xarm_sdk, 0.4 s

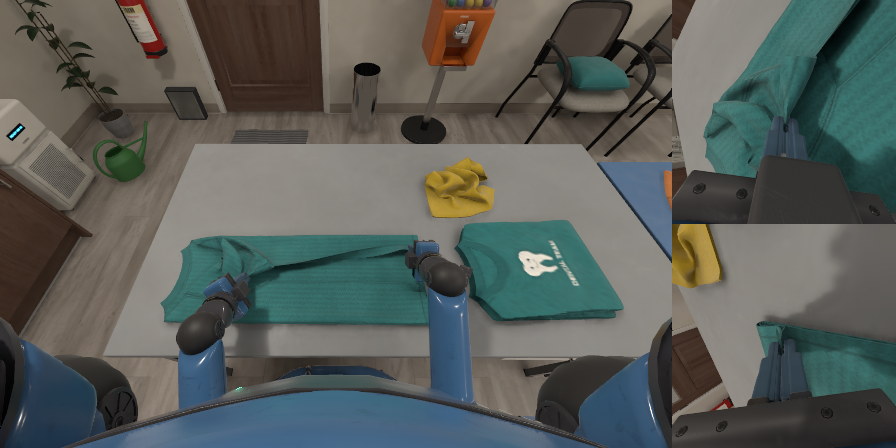R 470 -220 810, 70 1 -72, -72 0 -70, 4. L 377 243 822, 74 0 -67, -58 -50 -64, 4. Base. Head 0 56. Camera 101 0 1488, 56 0 -83, 0 -100 0
right.set_servo_cartesian([469.9, -219.9, 810.4, -136.0, 0.3, -89.6])
right.set_gripper_position(38)
left.set_servo_cartesian([376.5, 243.2, 822.4, -136.4, -21.7, -68.7])
left.set_gripper_position(33)
base.move(0.0, 0.0, 0.0)
head.move(0.0, 56.0)

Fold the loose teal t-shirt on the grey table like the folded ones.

right.set_servo_cartesian([470.3, -219.9, 809.7, -135.9, 0.3, -89.6])
right.set_gripper_position(13)
left.set_servo_cartesian([376.0, 243.2, 821.3, -136.4, -21.8, -68.6])
left.set_gripper_position(18)
head.move(-0.1, 56.0)
